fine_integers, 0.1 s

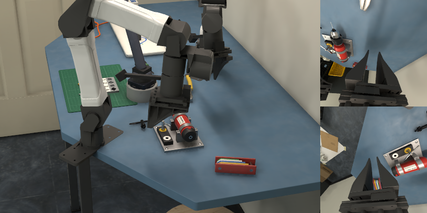R 227 -252 109, -1 -13 -99, -52 85 -10, 16. L 214 62 113, 27 -18 -95, 59 81 1, 24. Camera 943 -1187 846, -51 70 -50, 80 60 1
22713,-25189,10912,8308,-29790,1847,1635,21447,6200,11258,8807,26815,-1284,2410

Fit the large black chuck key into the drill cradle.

19563,-21625,9684,9313,-29682,3338,1635,22869,8438,11580,8563,26891,-1280,2409
